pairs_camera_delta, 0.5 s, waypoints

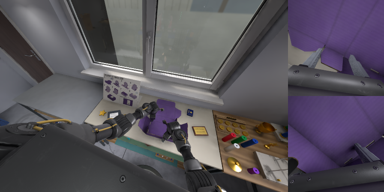R 202 349 831, -2 63 77, 74 -51 43, 106. L 79 195 934, 1 51 86, -8 86 -51, 80. Base. Camera 864, 0 -67 -74

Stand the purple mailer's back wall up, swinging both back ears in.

R: position x=+0 y=+13 z=+9 rotation rx=-2.1 ry=-1.4 rz=+1.4 grip=-1 | L: position x=-9 y=+0 z=-27 rotation rx=-4.8 ry=+0.1 rz=+4.4 grip=-1 | base forward=+0 left=+0 turn_left=+0.0
